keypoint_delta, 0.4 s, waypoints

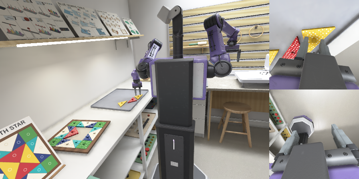R 749 241 1210, 0 100 0, 92 0 -40, 94. L -21 522 1409, 0 100 0, 100 0 9, 32. Base. Camera 564, -3 32 95, 99 11 0

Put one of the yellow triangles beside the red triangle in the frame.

R500500500 L500514501500499500500499500 B500500500
